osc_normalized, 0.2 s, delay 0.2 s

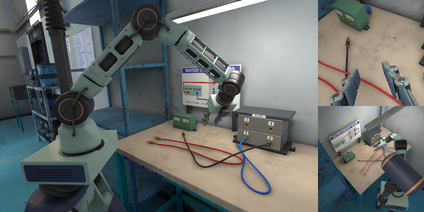R 520 289 150, -15 69 -71, 97 22 1, 46. Camera 382 -559 426, -12 97 -22, 99 11 -6

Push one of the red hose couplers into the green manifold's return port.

[-0.190, 0.092, -0.047, -0.001, -0.003, 0.217, 0.33]
